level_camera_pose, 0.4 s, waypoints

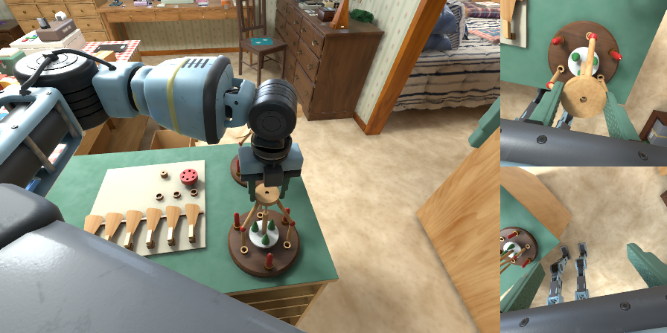R 384 208 239, 0 100 0, 93 0 -38, 110. L 36 397 307, 0 100 1, 99 0 12, 53. Base. Camera 616, 0 71 70, 100 0 0
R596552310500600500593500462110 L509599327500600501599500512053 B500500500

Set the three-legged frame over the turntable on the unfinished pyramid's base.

L509604327499600501599501511043
